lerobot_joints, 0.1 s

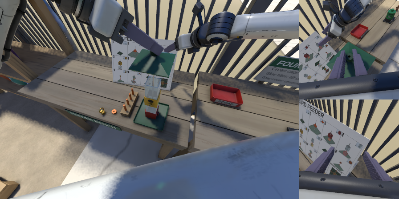R joints 118 56 -122 109 -125 43 64, 636 -257 262, 78 11 -62, 14 -99 0, 88. L joints 81 21 -50 110 -95 78 11, 423 -92 394, 20 -75 -63, -97 -26 0, 21. Torso joints 402. Base. Head -12 54. Camera 142 -16 541, 58 -12 -81, -21 -98 0
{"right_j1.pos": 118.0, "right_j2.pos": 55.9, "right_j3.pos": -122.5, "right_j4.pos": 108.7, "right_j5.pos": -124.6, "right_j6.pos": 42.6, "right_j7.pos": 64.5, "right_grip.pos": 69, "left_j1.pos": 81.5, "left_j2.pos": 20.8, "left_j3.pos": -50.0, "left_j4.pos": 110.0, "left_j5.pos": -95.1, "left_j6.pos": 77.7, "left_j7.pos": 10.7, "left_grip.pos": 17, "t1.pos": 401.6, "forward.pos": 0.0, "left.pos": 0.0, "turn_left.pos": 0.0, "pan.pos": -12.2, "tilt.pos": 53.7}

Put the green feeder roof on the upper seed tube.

{"right_j1.pos": 118.0, "right_j2.pos": 55.9, "right_j3.pos": -122.5, "right_j4.pos": 108.7, "right_j5.pos": -124.6, "right_j6.pos": 42.6, "right_j7.pos": 64.5, "right_grip.pos": 69, "left_j1.pos": 80.4, "left_j2.pos": 21.1, "left_j3.pos": -50.6, "left_j4.pos": 110.9, "left_j5.pos": -95.9, "left_j6.pos": 77.1, "left_j7.pos": 10.8, "left_grip.pos": 0, "t1.pos": 401.7, "forward.pos": 0.0, "left.pos": 0.0, "turn_left.pos": 0.0, "pan.pos": -12.2, "tilt.pos": 53.7}
